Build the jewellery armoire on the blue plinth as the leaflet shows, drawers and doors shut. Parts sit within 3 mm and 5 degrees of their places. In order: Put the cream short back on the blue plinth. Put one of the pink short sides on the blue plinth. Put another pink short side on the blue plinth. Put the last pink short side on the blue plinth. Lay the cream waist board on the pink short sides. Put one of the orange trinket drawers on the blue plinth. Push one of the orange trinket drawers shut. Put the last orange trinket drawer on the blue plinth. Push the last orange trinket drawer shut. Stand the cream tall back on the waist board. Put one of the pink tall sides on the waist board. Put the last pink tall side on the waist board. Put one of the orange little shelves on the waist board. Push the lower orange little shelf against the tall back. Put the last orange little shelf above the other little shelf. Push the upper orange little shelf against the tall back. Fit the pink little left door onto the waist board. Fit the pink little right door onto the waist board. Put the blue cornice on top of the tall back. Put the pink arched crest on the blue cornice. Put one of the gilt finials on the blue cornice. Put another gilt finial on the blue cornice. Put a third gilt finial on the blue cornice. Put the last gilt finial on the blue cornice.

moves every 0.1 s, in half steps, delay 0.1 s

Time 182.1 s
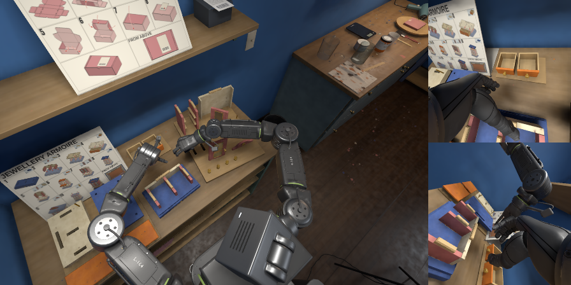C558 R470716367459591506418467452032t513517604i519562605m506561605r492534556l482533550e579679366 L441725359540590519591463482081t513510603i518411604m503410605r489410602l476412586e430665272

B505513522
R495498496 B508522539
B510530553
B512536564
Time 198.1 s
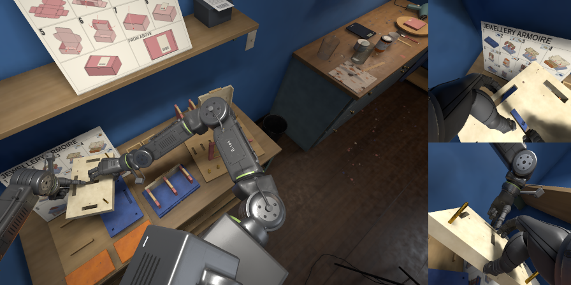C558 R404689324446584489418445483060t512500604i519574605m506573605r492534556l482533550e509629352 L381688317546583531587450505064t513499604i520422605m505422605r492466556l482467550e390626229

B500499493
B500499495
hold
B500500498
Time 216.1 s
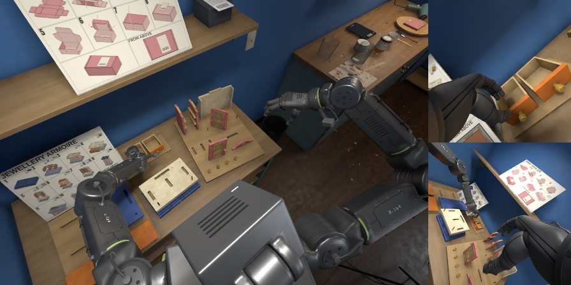C558 R557634356480598508409479536066t512500605i520579605m506579605r492534556l482533550e635622296 L409746378488598517559521422029t513481604i520440605m505440605r492466556l483467550e416659295

hold
R497500497 L497500497
L495500497
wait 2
L499498497
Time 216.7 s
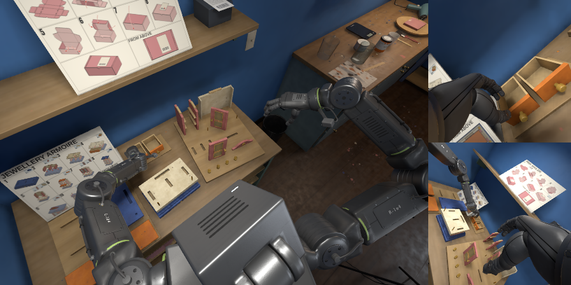C558 R556634356480598508409479536066t512500605i520579605m506579605r492534556l482533550e635622296 L409746378488598517559521422029t513481604i520440605m505440605r492466556l483467550e416659295

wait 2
L499518497t500496500i500505500m500504500
L498536499t500495500m500505500
L500548500i500506500m500505500
L500546500t500496500i500506500m500505500
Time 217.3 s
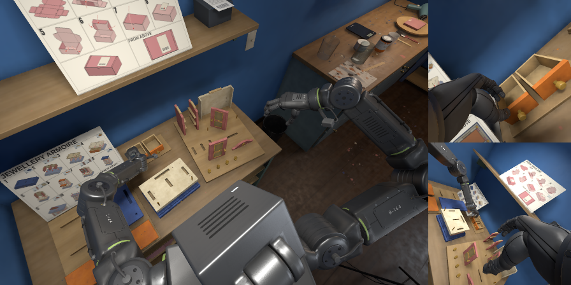C558 R556634356480598508409479536066t512500605i520579605m506579605r492534556l482533550e635622296 L409749378488598516559521422021t513478604i520444606m505444605r492466556l483467550e417661295

L501532498t500497500i500506500m500505500
Lt500497500i500506500m500505500
Lt500496500i500506500m500505500
L500502496t500496500i500506500m500505500
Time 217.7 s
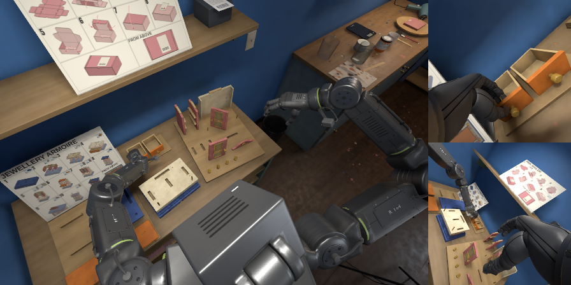C558 R557634356480598508409479536066t512500605i520579605m506579605r492534556l482533550e635622296 L409754378488598516559521422011t513474604i520451606m505449605r492466556l483467550e421666296

Lt500496500i500506499m500505500
Lt500501500i500501499m500505500
Lt500493498i499506498m500503498
Lt502479492i497512496m499508495r500500498l500500498
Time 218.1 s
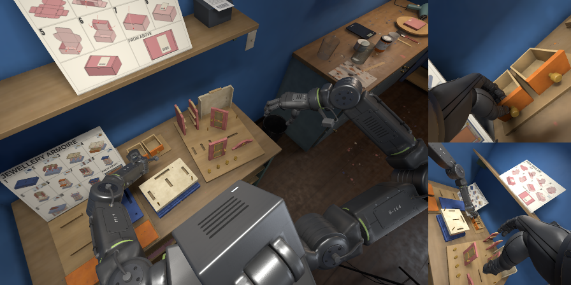C558 R557634356480598508409479536066t512500605i520579605m506579605r492534556l482533550e635622296 L409754378488598517559521422007t513473605i520454606m505454606r492466556l483467550e421666296

Lt504466483i495518492m499514491
Lt505464480i494520490m499516490r500500497l500500498
Lm499517490l500500498
Li494520490r500500498
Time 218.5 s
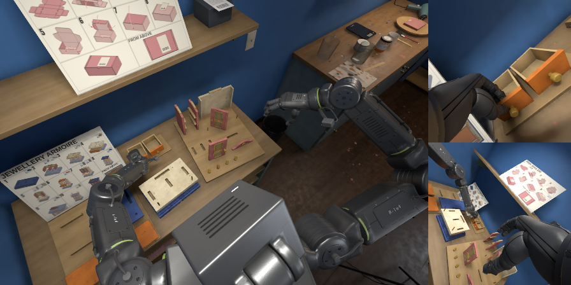C558 R556634356480598508409479536066t512500605i520579605m506579605r492534556l482533550e635622296 L409754378488598517559521422003t513470604i521455606m504454605r492466553l482467548e421666296

Lr500500498l501500498
Lr500500498
hold
Li494521489m498517489r500500498l500500498
Ll501501500
hold
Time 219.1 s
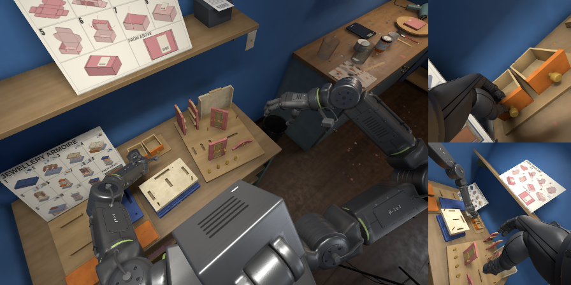C558 R556634356480598508409479536066t512500605i520579605m506579605r492534556l482533550e635622296 L409754378488598517559521422003t513470604i520455606m506454605r492466550l483467545e421666296

hold
hold
hold
hold
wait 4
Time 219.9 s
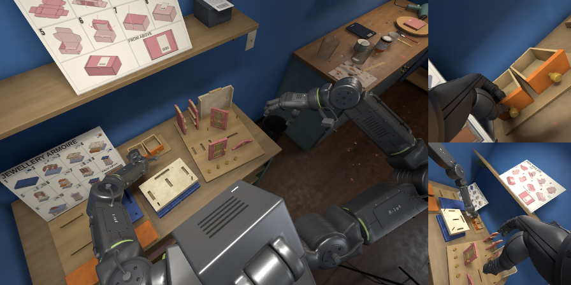C558 R556634356480598508409479536066t512500605i520579605m506579605r492534556l482533550e635622296 L409754378488598517559521422003t512470604i521456606m505454605r492466550l483468545e421666296

L500478496
L501456489
L503430469502506501500e438438478
L507414442500510500500
L510402416500516500500
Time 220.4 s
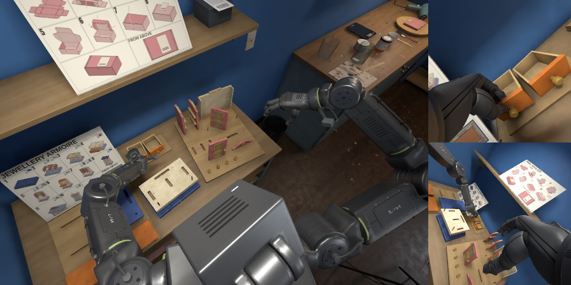C558 R557634356480598507409479536066t512500605i520579605m506579605r492534556l482533550e635622296 L409749377488598517558521422003t512470604i521456606m505454605r492466550l483468545e417662294

L515392410500520500500
L528386436500526500500e427418433
L540382475500532500500e455422459
L554384522498534499500e484426492
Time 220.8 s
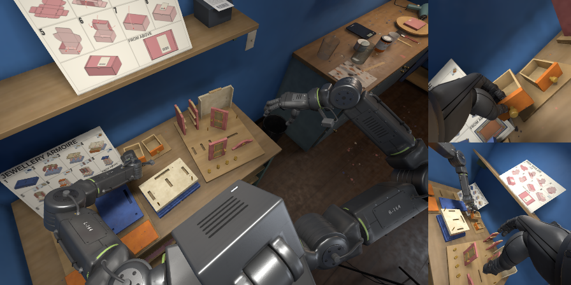C558 R556634356480598508409479536066t512500605i520579605m506579605r492534556l482533550e635622296 L411734365489598518551521416003t512470604i521456606m505454605r492466550l483468545e402649284

L562390557498536499500e509432524
L564396576499536497500
L562402581501536498500
L553414571501532498500
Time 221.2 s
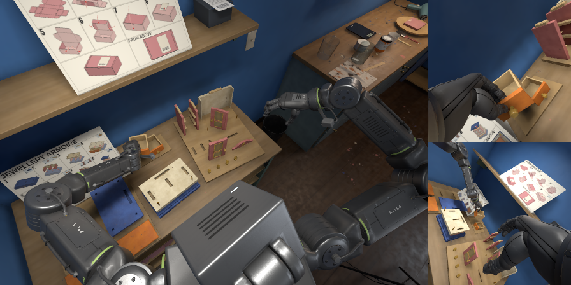C558 R556634356480598508409479536066t512500605i520579605m506579605r492534556l482533550e635621296 L420717371492598519534520408003t512470604i521456606m505454605r492466550l483468545e401638285

L544430558500526500500e522474528
L528452535e517488521
L516474518
hold
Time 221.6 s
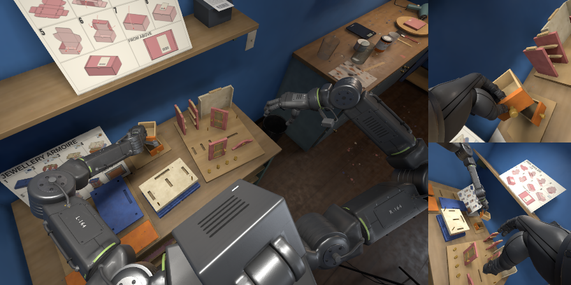C558 R557634356480598508409479536066t512500605i520579605m506579605r492534556l482533550e635622296 L427706381496598519520520404003t512470604i521456606m505454605r492466550l483468545e404632289

hold
hold
hold
B500498502
B498491509
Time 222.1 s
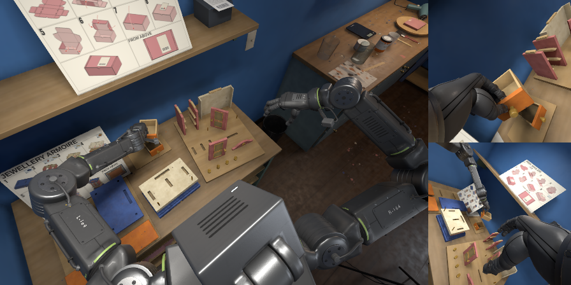C558 R556634356480598508409479536066t512500605i520579605m506579605r492534556l482533550e635622296 L428704383496598520519520404003t512470604i521456606m505454605r492466550l483468545e405632290

B496481520
B494471531
L508494497502500501500 B493463540
B491455548
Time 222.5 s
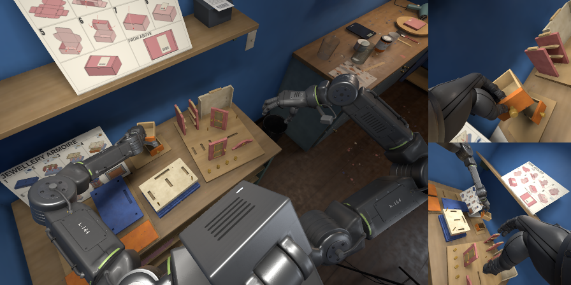C558 R556634358480598507407479531066t512500605i520579605m506579605r492534556l482533550e639622302 L426705378495598519524520405003t512470604i521456606m505454605r492466550l483468545e409632284

B490447555
B490442560
B490439564
B489437566
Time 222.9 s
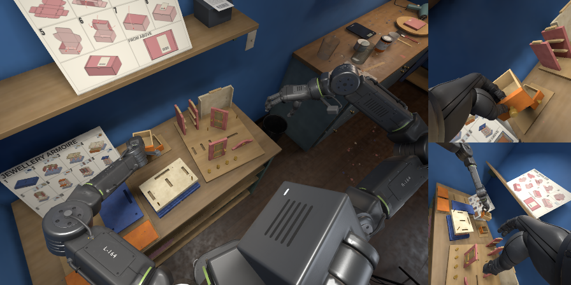C558 R559634364479598504404479516066t512500605i520579605m506579605r492534556l482533550e648622321 L428704363492598519538521410003t512470604i521456606m505454605r492466550l483468545e424632268

B489437567
L503498499 B490438566
B490441562
B490446557
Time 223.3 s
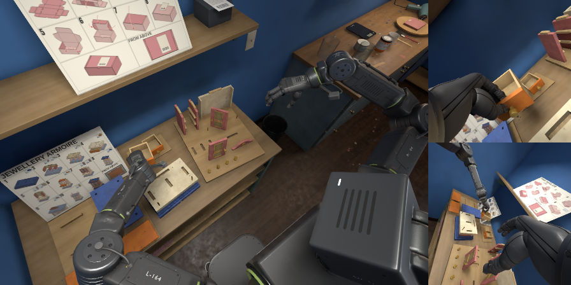C558 R560634372479598499402479497066t512500605i520579605m506579605r492534556l482533550e656622347 L432704346488598517555521419003t512470604i521456606m505454605r492466550l483468545e446633252

B491453550
B493460542
L496500494 B494469533
B496478524
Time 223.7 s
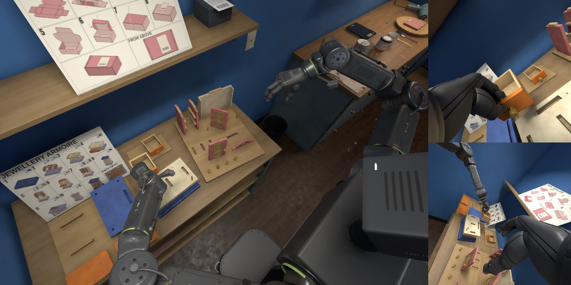C558 R560634379479598496404479483066t512500605i520579605m506579605r492534556l482533550e658622368 L437704334486598515566521428003t512470604i521456606m505454605r492466550l483468545e465633242

B498488513
hold
hold
hold
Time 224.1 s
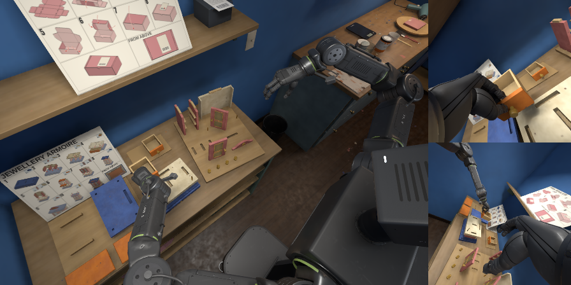C558 R560634381479598495405479478066t512500605i520579605m506579605r492534556l482533550e658622375 L438704330485598514570521431003t512470604i521456606m505454605r492466550l483468545e471633240

hold
hold
hold
hold
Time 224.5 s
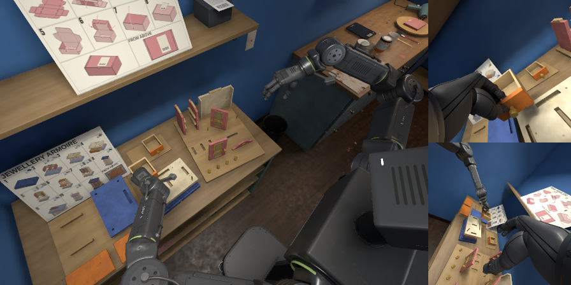C558 R559634380479598495405479478066t512500605i520579605m506579605r492534556l482533550e658622374 L438704330486598515570521431003t512470604i521456606m505454605r492466550l483468545e471632240

hold
hold
L519500478
L541502459
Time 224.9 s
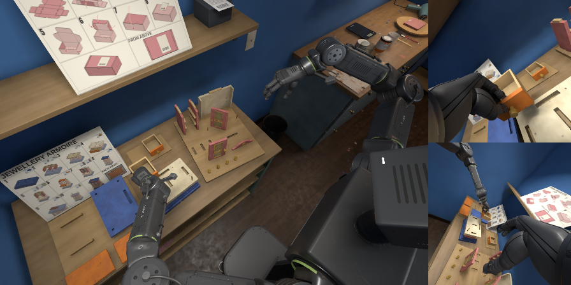C558 R559634380479598495405479479066t512500605i520579605m506579605r492534556l482533550e658622374 L438704330485598514570521431003t512470604i521456606m505454605r492466550l483468545e471632240

L564506437503500499500
L581508421e500506423
L590510409
L595510403501500498500
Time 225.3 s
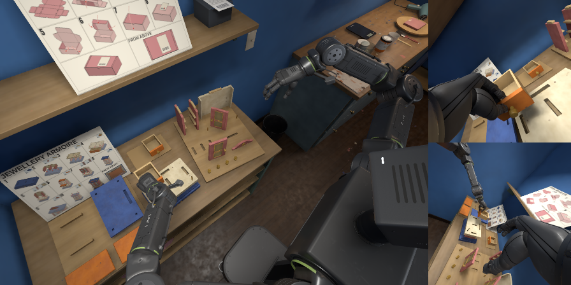C558 R559634380479598495405479478066t512500605i520579605m506579605r492534556l482533550e658622374 L446705323485598515570521431003t512470604i521456606m505454605r492466550l483468545e470634231

L598510402502498496500
L600514403
L598524407e517524424
L592540410501500498500e517524440
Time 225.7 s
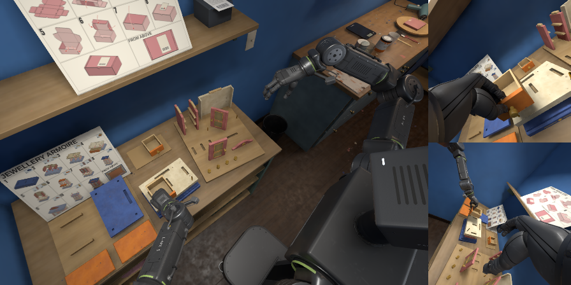C558 R559634380479598495405479478066t512500605i520579605m506579605r492534556l482533550e658622374 L460707308486598516570521432003t512470604i521456606m505454605r492466550l483468545e472636217

L576568427501500498500
L555594448
L530616472501500498500
L513626491e503576526
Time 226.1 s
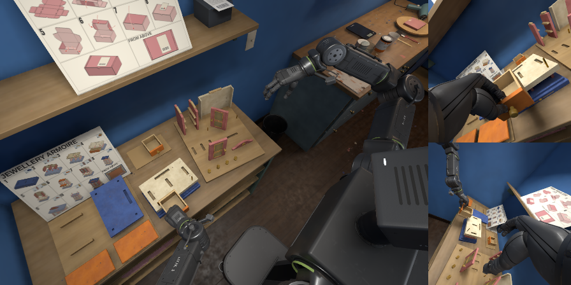C558 R559634380479598495405479478066t512500605i520579605m506579605r492534556l482533550e658622374 L473716296487598517571521432003t512470604i521456606m505454605r492466550l483468545e474641210

L502626501e505578537
L498616504e506570540
L498598504e505556537
L498574504e505544531
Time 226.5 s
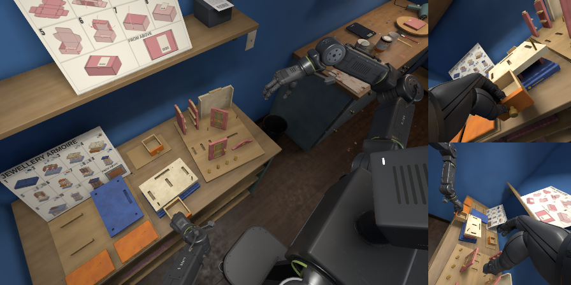C558 R559634380479598495405479479066t512500605i520579605m506579605r492534556l482533550e658622374 L474735296487598516571520432003t512470604i521456606m505454605r492466550l483468545e475652215

L499546502e504528520
Le502514514
hold
L501502498
